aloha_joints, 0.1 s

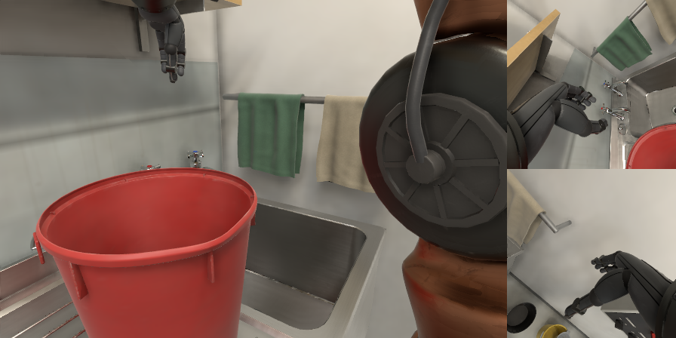R joints -25 29 21 91 -59 60 67, 484 64 1359, 0 0 -100, 100 0 0, 81, tips 13 -10 103, 18 89 104, 3 90 105, -11 90 102. L joints 57 -16 -17 115 44 28 -79, 190 590 1325, 12 16 -98, -80 -57 -19, 38, tips 13 -18 104, 18 -67 105, 3 -71 105, -10 -71 102. Torso joints 303. Camera -182 203 1324, 80 51 -31, 53 -85 -1
[0.999, -0.276, -0.302, 2.015, 0.770, 0.489, -1.373, 0.48, 0.013, -0.018, 0.104, 0.018, -0.067, 0.105, 0.003, -0.071, 0.105, -0.010, -0.071, 0.102, -0.440, 0.498, 0.375, 1.582, -1.024, 1.043, 1.161, 1.00, 0.013, -0.010, 0.103, 0.018, 0.089, 0.104, 0.003, 0.090, 0.105, -0.011, 0.090, 0.102, 0.303]

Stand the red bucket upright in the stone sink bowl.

[0.961, -0.264, -0.280, 2.081, 0.868, 0.267, -1.348, 0.64, 0.013, -0.007, 0.105, 0.018, -0.071, 0.106, 0.003, -0.071, 0.105, -0.011, -0.071, 0.102, -0.440, 0.498, 0.375, 1.582, -1.024, 1.043, 1.161, 1.00, 0.013, -0.010, 0.103, 0.018, 0.089, 0.104, 0.003, 0.090, 0.105, -0.011, 0.090, 0.102, 0.303]
